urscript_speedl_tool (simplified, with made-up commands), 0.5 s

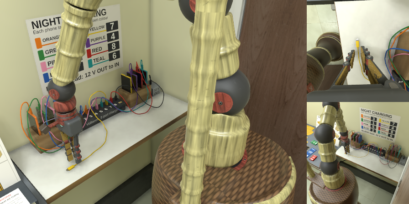R -280 652 717, 0 100 0, -73 0 68, 21. Base. Camera 695, 0 51 86, 100 0 0

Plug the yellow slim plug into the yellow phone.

speedl(in_tool([0.016, 0.000, 0.044, 0.00, 0.00, -0.03]), a=5)
rq_move(215)
set_base([0.000, 0.000, 0.000])
